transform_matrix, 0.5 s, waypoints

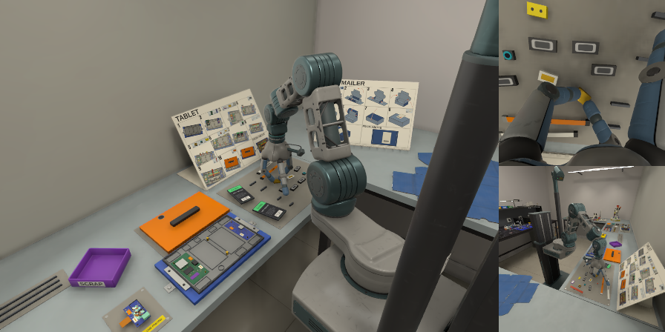R 554 -148 844, 0 0 -100, 47 88 0, 13, tips 0 -16 157, 124 0 138, 0 16 158, -124 0 138. Base. Camera -138 514 1473, 68 -52 -52, -63 -78 -4
matrix: -0.881 0.474 0.000 0.554 0.474 0.881 0.004 -0.148 0.002 0.004 -1.000 0.844; gripper: 0.013; thumb: 0.000 -0.016 0.157; index: 0.124 0.000 0.138; middle: 0.000 0.016 0.158; ring: -0.124 0.000 0.138
base: 0.000 0.000 0.000

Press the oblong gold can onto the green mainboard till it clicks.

matrix: -0.881 0.474 0.000 0.553 0.474 0.881 0.004 -0.148 0.002 0.004 -1.000 0.843; gripper: 0.000; thumb: 0.000 -0.008 0.155; index: 0.119 0.000 0.143; middle: 0.000 0.005 0.153; ring: -0.119 0.000 0.142
